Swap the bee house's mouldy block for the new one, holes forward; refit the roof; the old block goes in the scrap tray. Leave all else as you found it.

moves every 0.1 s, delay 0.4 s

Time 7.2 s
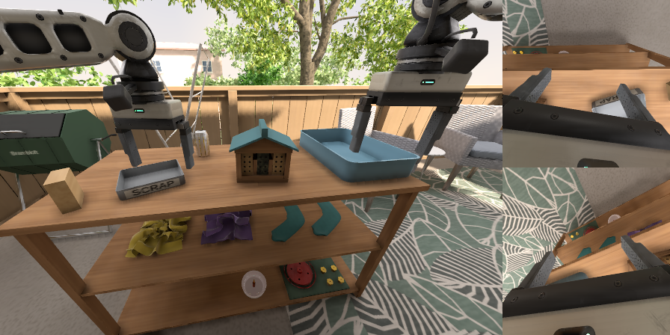C527 R563530325500600500400500509110e597489263 L451541332500600500400500509110e401498282 E505527

hold
R500498500 L500498500
R500494500e500494500 L500493500e500493500
R500487500e500486500 L500487500e500486500
R500481500e500481500 L500481500e500481500
R500477500e499479500 L500477500e501479500
R500475500e499479500 L500475500e501478500
R500477500e500479500 L500477500e500479500
R500478500e500479500 L500478500e500479500
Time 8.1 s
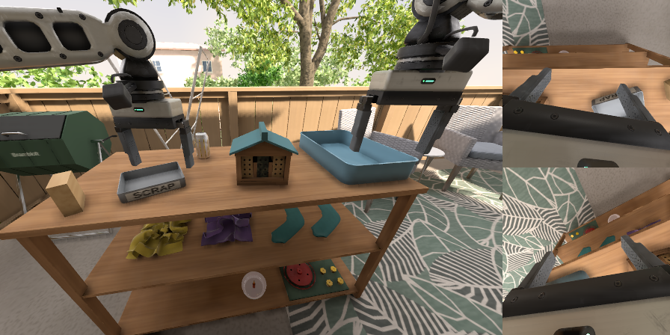C527 R563530325500600500400500509110e597490263 L451541332500600500400500509110e401499282 E505527

R500479500e500479500 L500479500e500479500
R500479500e500479500 L500479500e500479500
R500479500e500479500 L500480500e500479500
R500480500e500479500 L500480500e500479500
R500480500e500479500 L500480500e500480500
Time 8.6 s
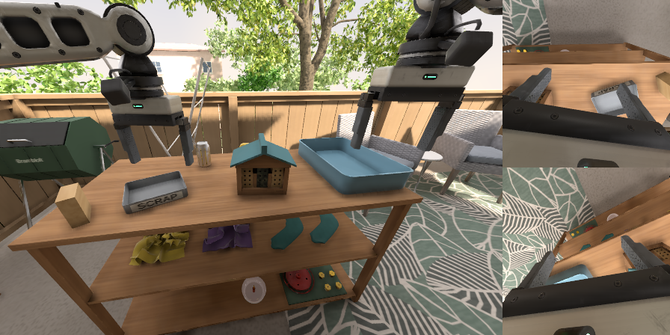C527 R563529325500600500400500509110e597490263 L451539332500600500400500509110e401499282 E505527

R500481500e500480500 L500481500e500480500
R500481500e500480500 L500481500e500480500
R500480500e500480500 L500480500e500480500
R500480500e500480500 L500480500e500480500
R500482500e501481500 L500482500e499481500
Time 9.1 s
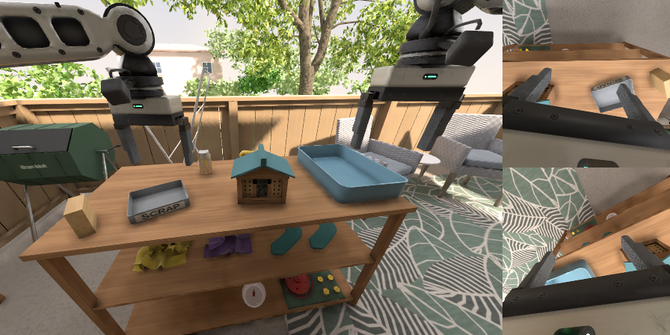C527 R563529325500600500400500509110e597490263 L451539332500600500400500509110e401499282 E505527

R500487500e502482500 L500486500e498482500
R500493500e502489500 L500493500e499489500
hold
hold
hold
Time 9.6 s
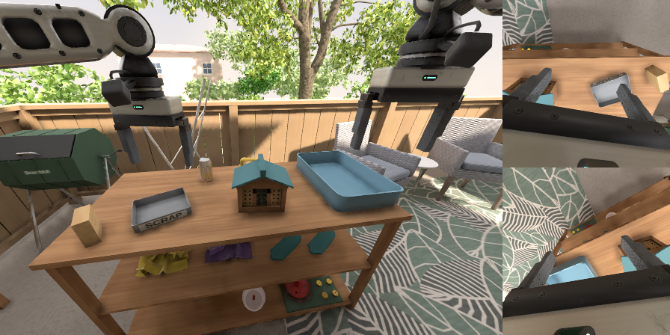C527 R563529325500600500400500509110e597490263 L451540332500600500400500509110e401499282 E505527

hold
hold
B504500501
B514500502
B528500504
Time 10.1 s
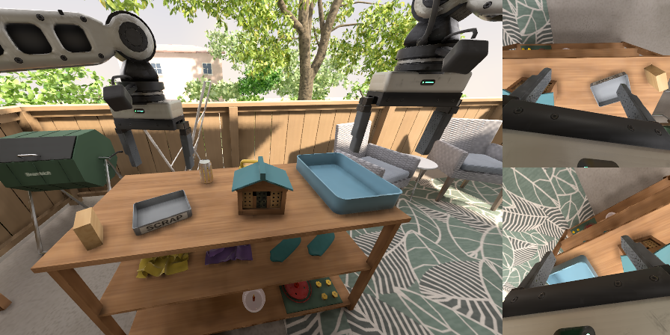C527 R563530325500600500400500509110e597489263 L451541332500600500400500509110e401498282 E505527

B541500505
B552500507
B558501508
B561501508
B561500508
B557500508
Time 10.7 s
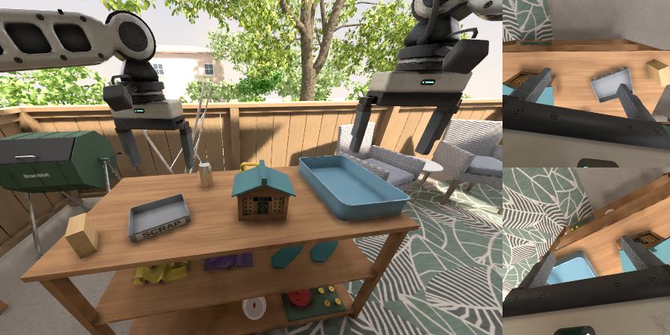C527 R563530325500600500400500509110e597489263 L451541332500600500400500509110e401498282 E505527

B549500507
B538500505
B525500503
B511500502
hold
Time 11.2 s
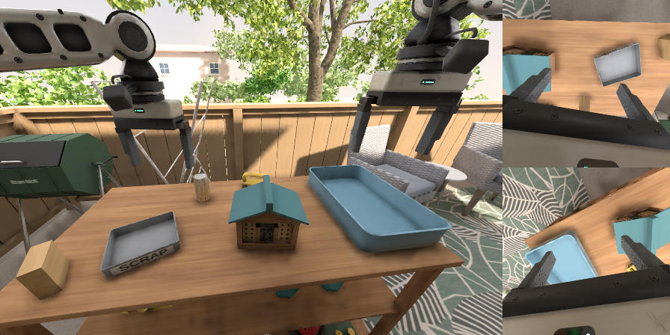C528 R563530325500600500400500509110e597489262 L451541332500600500400500509110e401498281 E505527

hold
hold
hold
hold
hold
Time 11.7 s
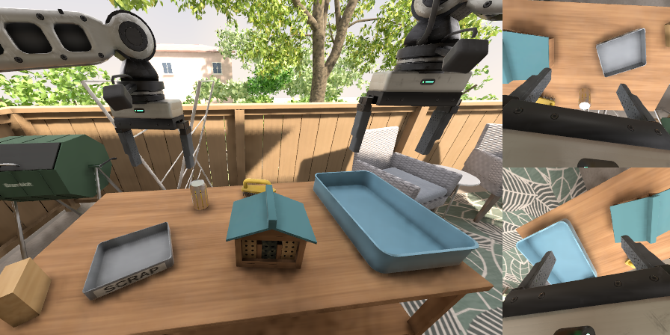C527 R563530325500600500400500509110e597489263 L451541332500600500400500509110e401498281 E505527

E501500
E514509
E541527
E572548
E592561
E591560
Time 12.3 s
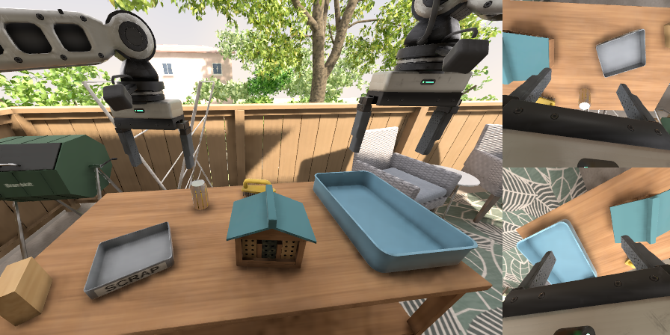C527 R563530325500600500400500509110e597489263 L451541332500600500400500509110e401498282 E505527

E568545
hold
hold
hold
hold
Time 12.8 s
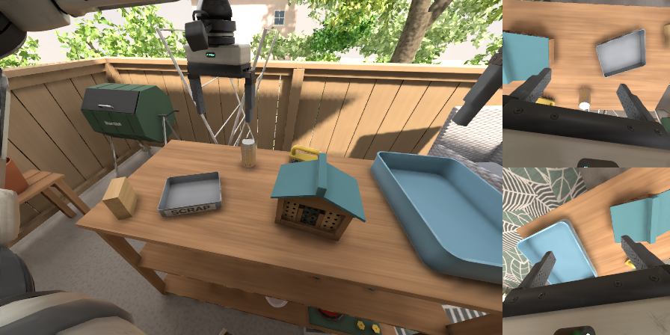C541 R592525299500600500409500542110e603484229 L489536343500600500409500542110e425493313 E525540

hold
hold
R499501501500500500495
R494504506
R487508514500499500485
R478513523
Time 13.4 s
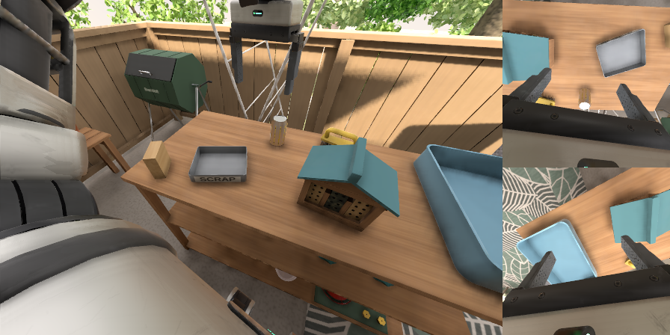C546 R601524287500600500416500554110e602483216 L505535345500600500416500554110e437492323 E533545

R471517530500499500488
R467521535500499500500e485500534
R466522537500498500488e482501536
R465522537e481504537
R465521536501499500488e480508537
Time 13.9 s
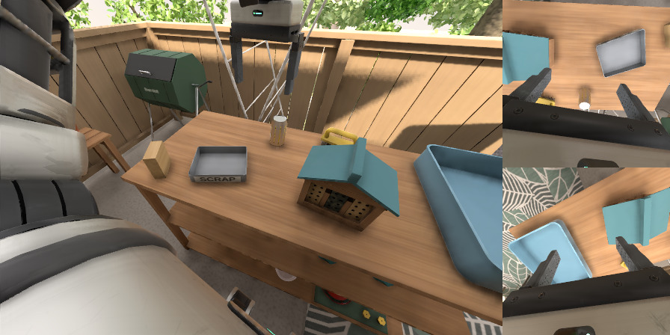C546 R594528294500600500415500553082e601483221 L505535345500600500416500554110e437492323 E533545

R465521536501498500500e477511537
R466523535501498500493e476513536
R471529530e480515532
R479534523e487517525
R489531513e494514515
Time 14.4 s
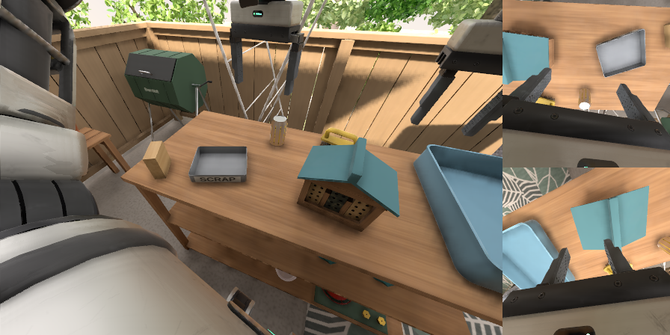C546 R575540313500600500414500551058e591484241 L505535345500600500416500554110e437491323 E533545

R495523505500499501500e499509507
R499511501
R500504500500500500500
hold
hold
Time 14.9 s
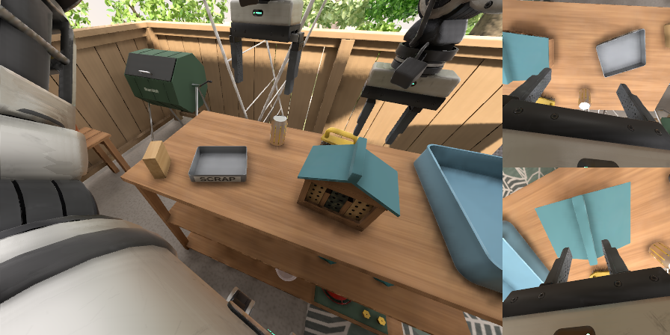C546 R564555326500600500413500549051e582492256 L505534345500600500416500554110e437491323 E533545

R500508499
R500516499
R500522500
R500524500501500500500
R500522500
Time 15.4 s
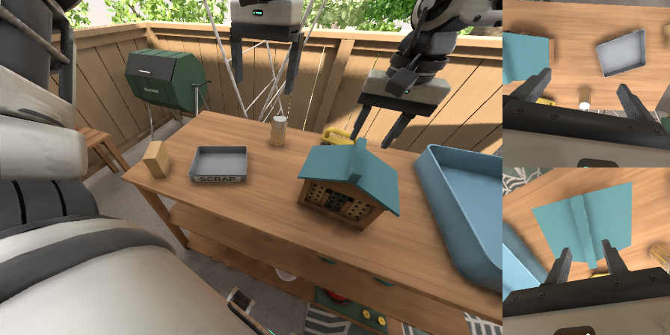C546 R563557326500600500413500549051e582493257 L505534345500600500416500554110e437492323 E533545

R500517500
R500510500
hold
hold
R500499500500500500460
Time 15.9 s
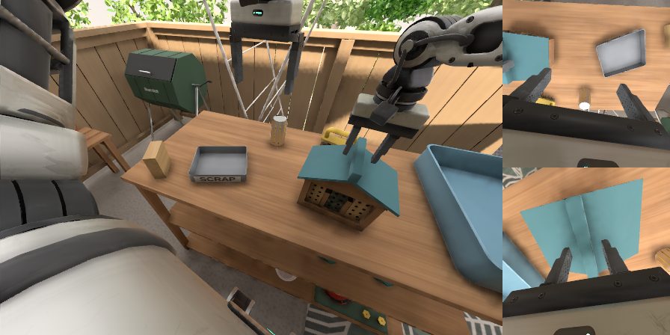C546 R563568326500600500413500549051e584497258 L505534345500600500416500554110e437492323 E533545

R500500500500500500460
R500500500500500500463
hold
hold
hold
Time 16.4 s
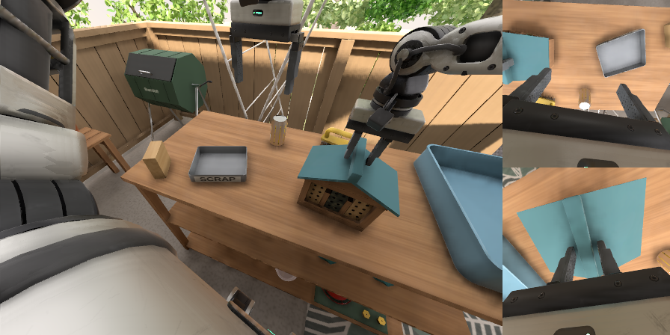C546 R563570326500600500413500549022e584499258 L505534345500600500416500554110e437492323 E533545

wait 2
R500493500
R500486500 L501501500500500500496
R500476501 L506504498
R502471498 L514508495500500500492
R514473491e506486486 L524514491500499500500
R529479482e516486478 L532520489500499500490
R539487476e524490473 L538523487500499500500
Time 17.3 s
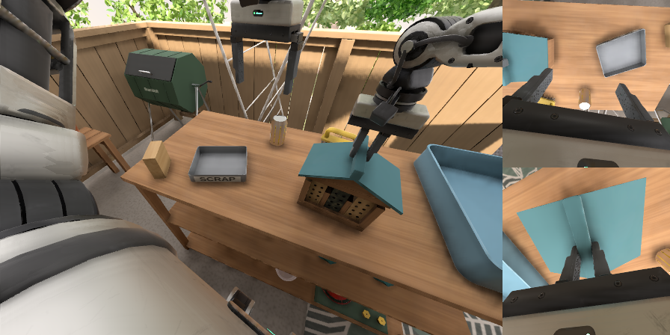C546 R563567326500600500413500549020e584498258 L505535344500600500416500554106e437492323 E533545

R542492473e526494471 L540524487500499500491
R543494472e525496470 L540525487
R543494472e525500470 L540525487500499499490
R543493473e527508470 L541524487
R543494473 L541525487500499500491
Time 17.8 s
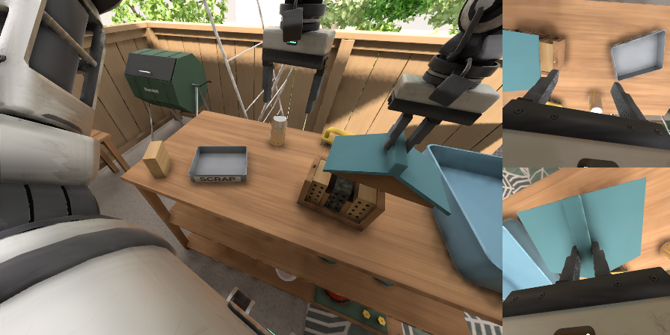C546 R576556318500600501413500549020e590492249 L521544339500600500415500552079e448492325 E533545

R543495473 L541525486500499500500
R542494473e520512472 L540525486501499499490e540511493
R540494474 L539525487501499499500e539513491
R537495476 L537527488500499500496e538517490
R528496482 L529532491e530521493
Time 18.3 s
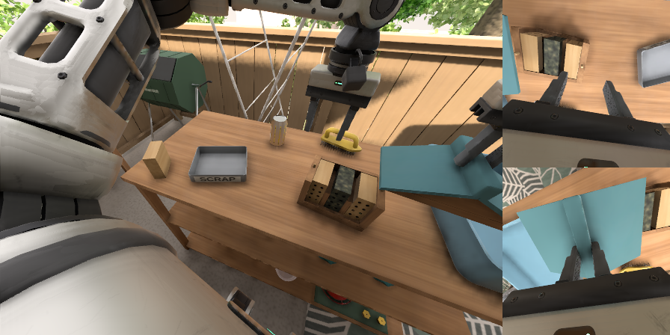C546 R600554303500600501413500549020e604494232 L543558332499600499414500551060e469495326 E533545

R518496488 L520534494500499499500e521520496
R508497495 L510528497e511515499
L504519499e505509500
L501509499
L500503500
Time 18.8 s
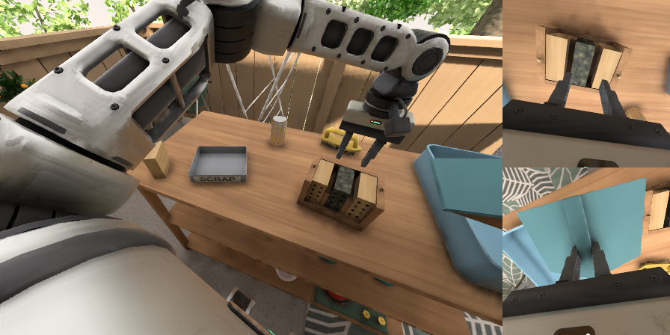C546 R618552291500600500413500549020e612498219 L561574326499600500413499549046e490504322 E533545

L499500500
hold
hold
hold
hold
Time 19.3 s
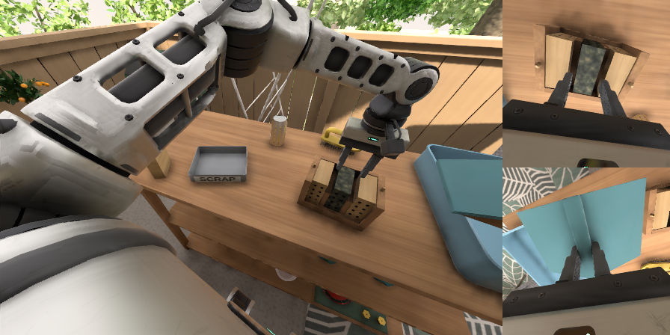C546 R620552290500600500413500549020e612499218 L563581326500600500413500549046e493509321 E533545

R499498499 L499499499
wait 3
L500508500
L500516500
L499521500
L499522500
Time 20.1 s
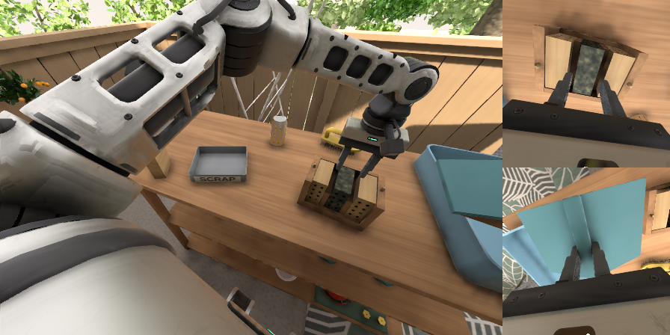C546 R619552290500600500413500549020e612498218 L563580325500600500413500549046e493509321 E533545

L500520500
L500516500
L500509500
hold
hold
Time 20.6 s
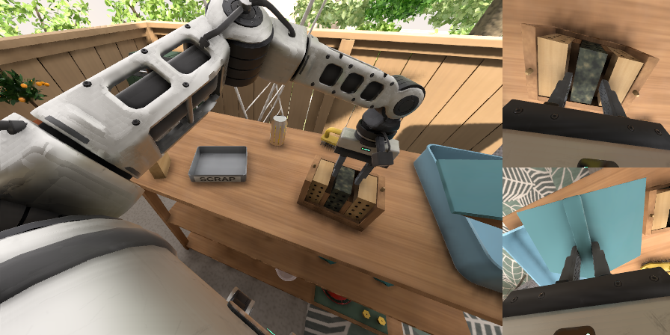C546 R619552290500600500413500549020e612498218 L563588325500600500413500549046e494513322 E533545

L500499500501500500460
L500499500501500500460
L500500500500500500460
L499500500
hold
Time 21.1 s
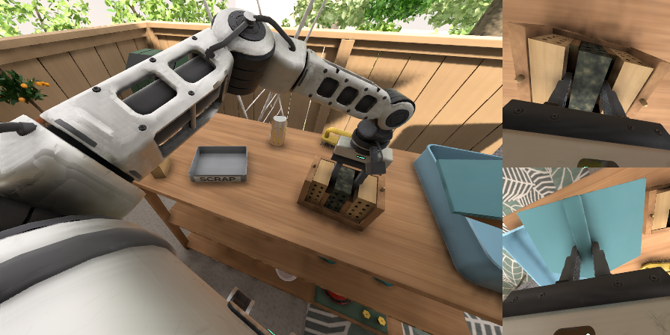C546 R619552290500600500413500549020e612498218 L563593326500600500413500549046e494516323 E533545

hold
L500499500500500500460
L500500500500500500490
L500500500500500500490
L500500499500500500490
hold
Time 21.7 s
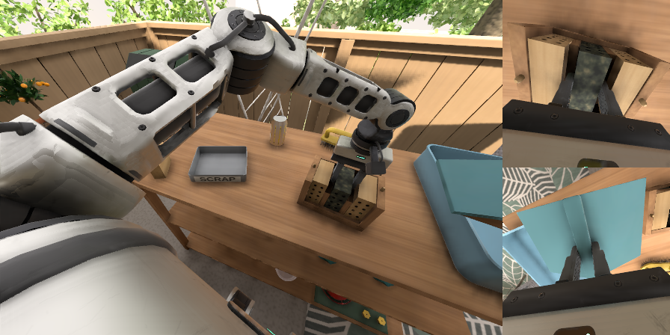C546 R619552290500600500413500549020e612498218 L563593326500600500413500549040e494515323 E533545

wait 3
L500491500
L500482500e498488498
L500471500e496482497
L500463499e495482497
L500454500e494479496
L499449501e493476494
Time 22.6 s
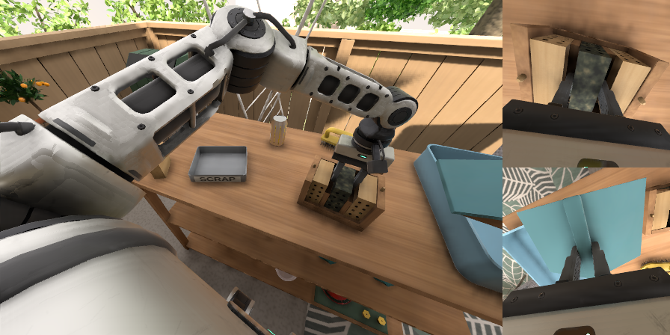C546 R619552290500600500413500549020e612498218 L563591325500600500413500549040e494515322 E533545

L493449503500502500500e489476496
L484456506500505500500e481479501
L469472512500510500500e468485510
L456489517500514500500e457491516
L451498520500515500500e452496517
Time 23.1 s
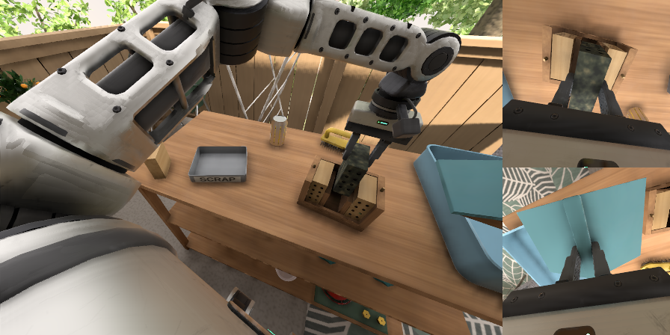C546 R619552290500600500413500549020e612499218 L563569326500600500413500549040e492504320 E533545

L450499520499515500500e452500515
R500498500 L451499520500515501500e453503512
L451501520500515501500e453504508
L451503519500516500500e454506506
L450505519500516500500e454509504
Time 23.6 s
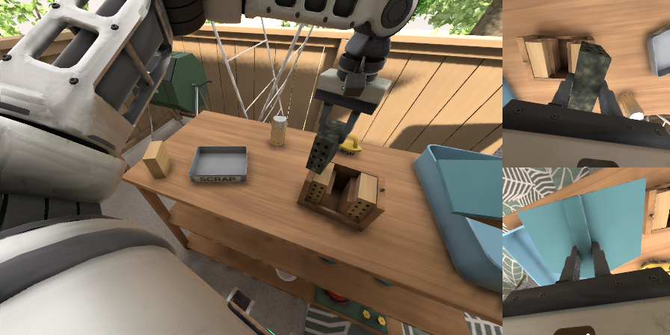C546 R619552290500600500413500549020e612499218 L543559334501600500426500567040e474497326 E533545

L451507519500515501500e456511501
L452510519500515501500e458514499
L453513519500515500500e459516497
L452515519500515500500e461517495
L453516519500514501500e464517493
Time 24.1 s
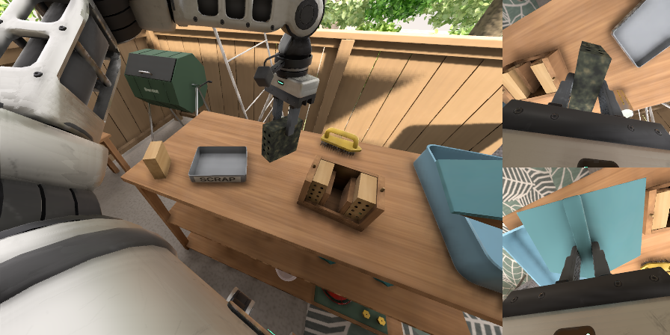C546 R620552290500600500413500549020e612499218 L516561344500600500449500586040e448500330 E533545

L454517518500514501500e466517491
L454518518500515500500e468518490
L454518518500515500500e469518488
L458520516500513500500e475516489
L465522514500511500500
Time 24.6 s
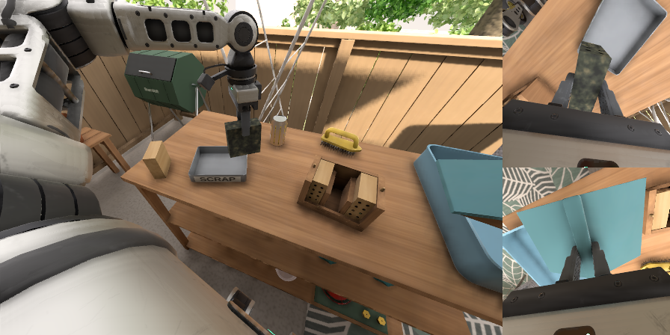C546 R620552290500600500413500549020e612498218 L491568355500600500474500596040e426509328 E533545

L478521509500507501500
L491518504
L499510501501501500500
hold
L500499499
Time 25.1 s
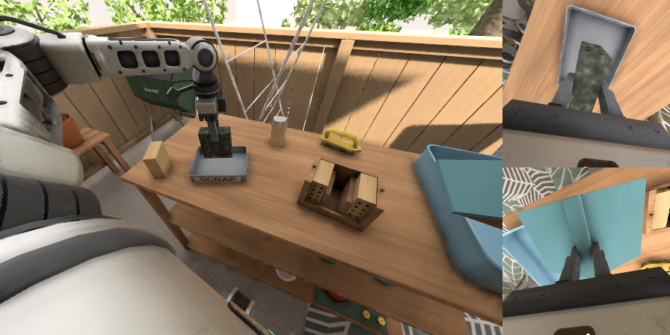C546 R620552290500600500413500549020e612499218 L469580363500600500497500600040e411518322 E533545

hold
L500500500
L500508500
L500518499
L500523499
L500523500
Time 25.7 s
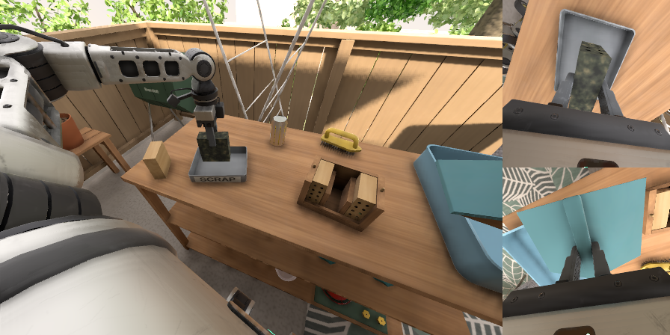C546 R620552290500600500413500549020e612499218 L468584364500600500499500600040e410520322 E533545

L500519500
L500514500
L499506500
hold
hold
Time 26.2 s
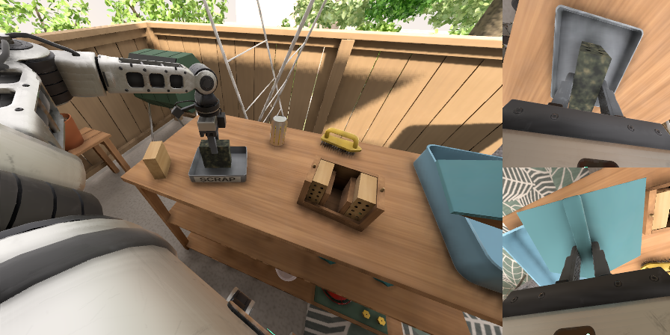C546 R620552290500600500413500549020e612499218 L468593364500600500499500600040e411523323 E533545

hold
L500500500500500500518
hold
hold
hold
L500496499
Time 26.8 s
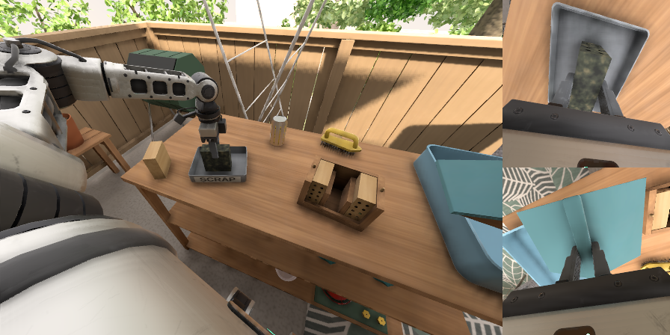C546 R620552290500600500413500549020e612499218 L468597364500600500499500600040e411524323 E533545

L500487499
L499474500
L498461500500501500500
L490457500500508500500
L476461499500519500500
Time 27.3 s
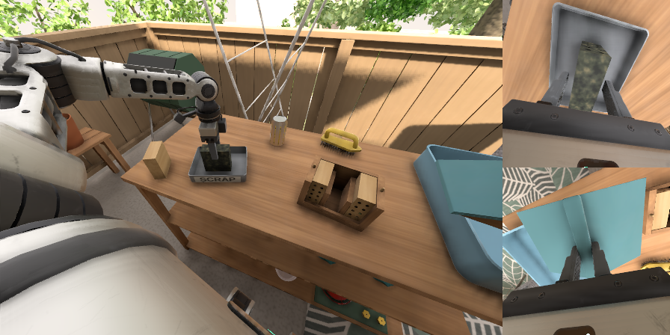C546 R620552290500600500413500549020e612499218 L468595363500600500499500600058e411523323 E533545

L464473499499527500500
L458487499499531501500
L457497499500533501500
L456500499500534500500
L456500499500534500500
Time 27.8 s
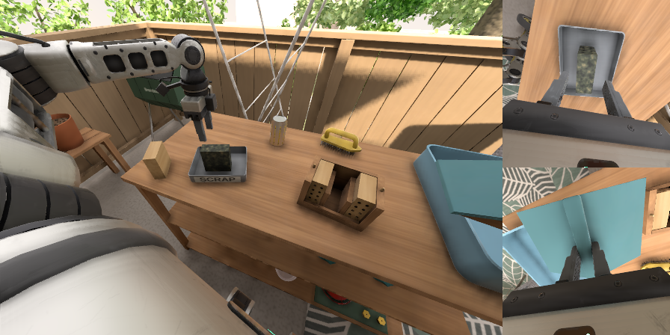C546 R619552290500600500413500549020e612499218 L461576363500600501518499598058e406522319 E533545

L456500499500534500500
L457500499500534501500
L456501499500534501500
L459507498500532500500e491515483
L463517499500529500500e491515483
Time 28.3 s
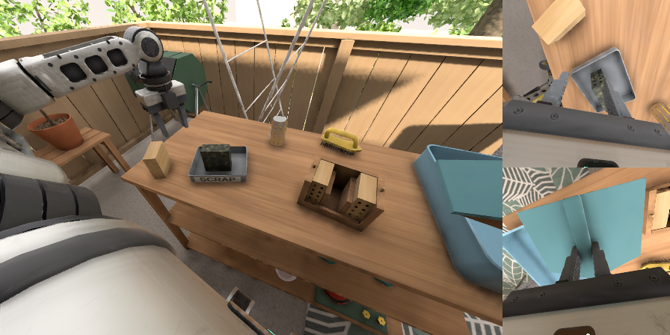C546 R620552290500600500413500549020e613499218 L438574363501600500571500570058e394529308 E533545

L473523499500522501500e494512487
L486523499500511501500e496507491
L496515500500504500500e498501496
L499507500500501500500e500500500
hold
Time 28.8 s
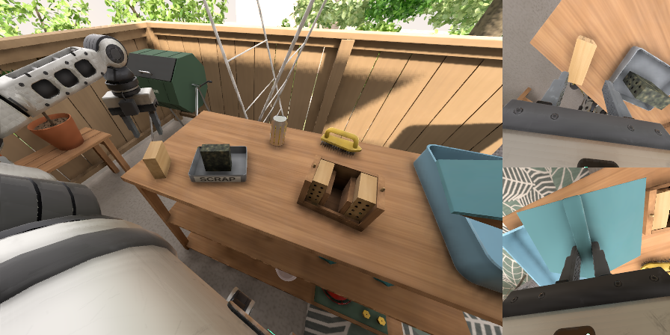C546 R620552290500600500413500549020e612499218 L416579362500600500598500520058e388537298 E533545

L500500500
hold
L500504500
L500512500
L500520499
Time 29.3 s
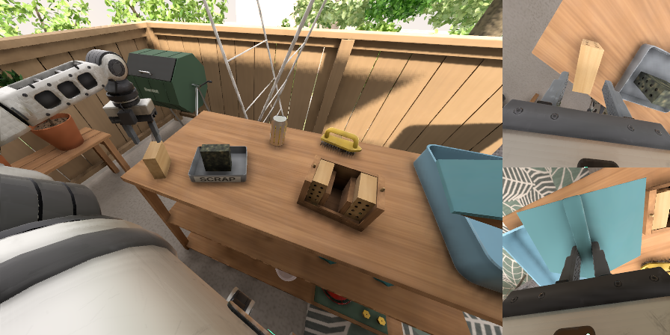C546 R620552290500600500413500549020e612499218 L414584362500600500599500514058e387538296 E533545

L499524499
L499523500
L500519500
L500513500501500500500
hold
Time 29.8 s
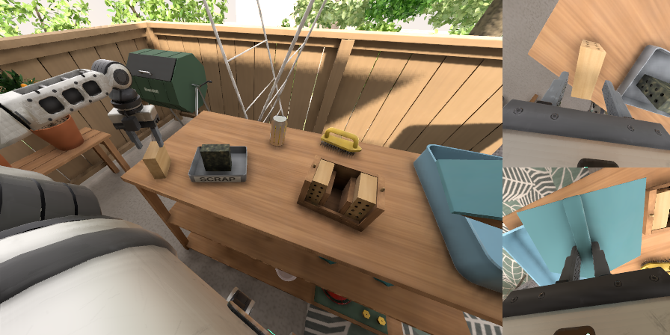C546 R619552290500600500413500549020e612499218 L414590362500600500599500514058e387538296 E533545

hold
hold
L500500500500500500460
L500500500500500500460
L500500500500500500460
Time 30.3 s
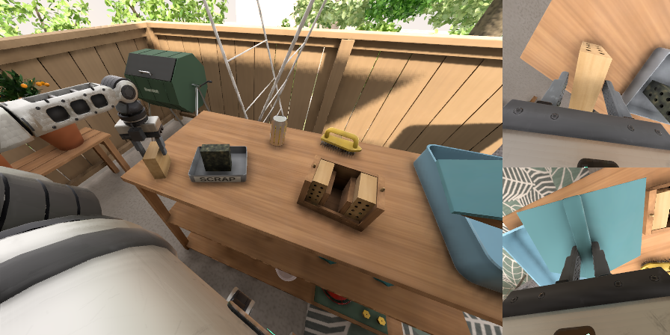C546 R620552290500600500413500549020e612499218 L414598362500600500599500514058e387538295 E533545

L500500500500500500490
L500500500500500500490
L500500500500500500490
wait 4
L500491500
L501480500500498500500
L508469498500490500500
L516462495500481500500
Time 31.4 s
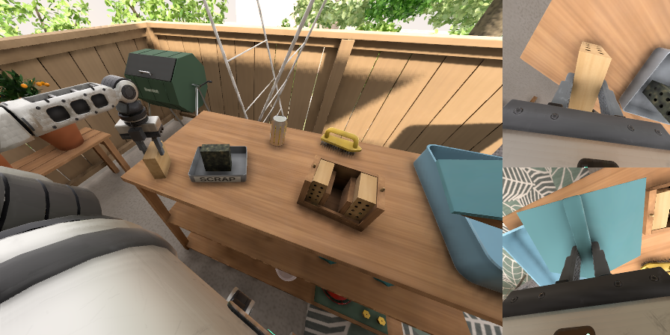C546 R620552290500600500413500549020e612499218 L414598362500600500599500514040e387538295 E533545

L523464494500474500500
L527470493500469500500
L528473493500467500500
L529473492500467500500
L529474492500466500500
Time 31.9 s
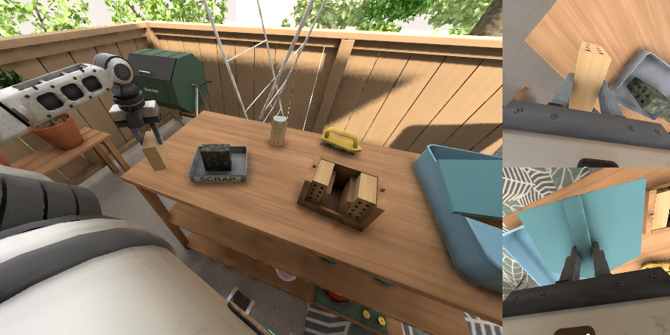C546 R620552290500600500413500549020e612499218 L419584361500600501594500533040e387537296 E533545

L530475492500466499500
L534476491500466499500
L539477490500467500500
L544482488499469500500
L548488487500473499500e519478519
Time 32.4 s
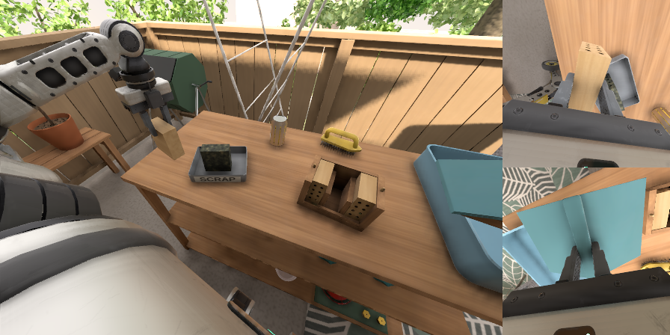C546 R619552290500600500413500549020e612499218 L435569357499600500558500581040e390533302 E533545

L550493487500478499500e521477520
L551496487500481500500e525477521
L552500486499483500500e529479522
L551500486500484499500e532479520
L551499486500484499500
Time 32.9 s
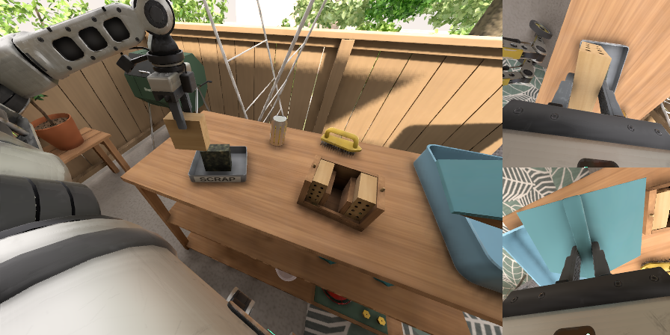C546 R619552290500600500413500549020e612499218 L458560351499600500507500600040e398524312 E533545

L551499487500484499500
L552500487500484499500
L552500487500484500500
L552500487500484500500e547482511
L552499487501484499500e548483507
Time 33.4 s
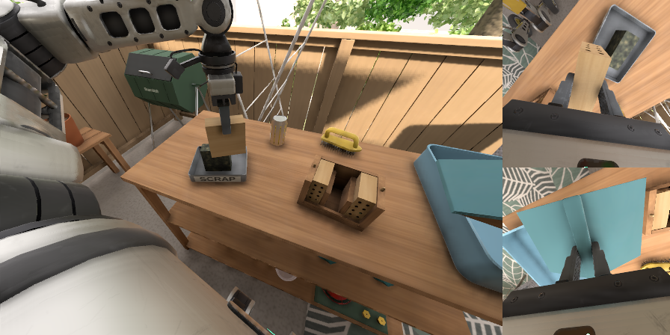C546 R620552290500600500413500549020e612498218 L485559343499600499476500597040e414512323 E533545

L551499487501484499500e548487504
L551499486500484499500e550491502
L552499487500485499500e551492499
L552499487500485499500e551494495
L551500487500484500500e551497492
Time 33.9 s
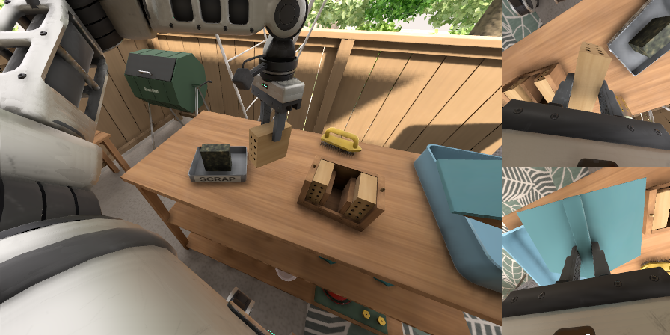C546 R619552290500600500413500549020e612498218 L513560336499600500448500586040e439503330 E533545

L551499487501484500500e551499488
L552499486501484499500e550500485
L549501487500485499500e548504483
L538510491500488499500e538508486
L525520495501492499500
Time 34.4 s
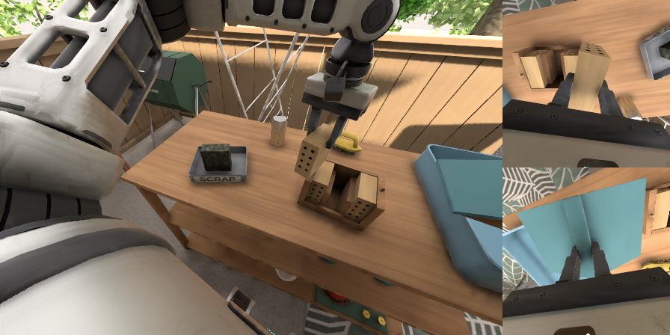C546 R619552290500600500413500549020e612499218 L541560329499600499426500567040e467500329 E533545

L512523498501496499500
L503521500
L500516500
L499512500
L499506500
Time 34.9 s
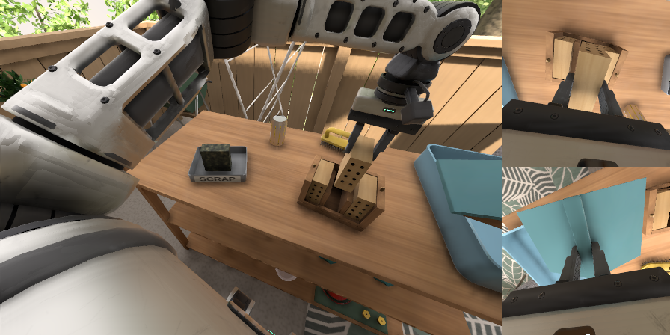C546 R619552290500600500413500549020e612499218 L562566323500600500413500549040e489503321 E533545

hold
hold
L501500501
L501501502499500500500
L501503502
